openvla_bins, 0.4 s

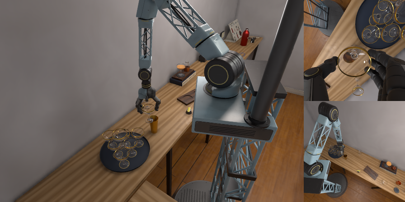R -24 51 1318, 6 81 58, -100 2 7, 88, tips 0 -57 176, 30 47 178, 0 54 178, -30 44 177. Camera 1072, -5 -81 -58

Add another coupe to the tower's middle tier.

68 160 92 130 139 136 122 128 128 128 128 128 128 128 128 128 128 128 128
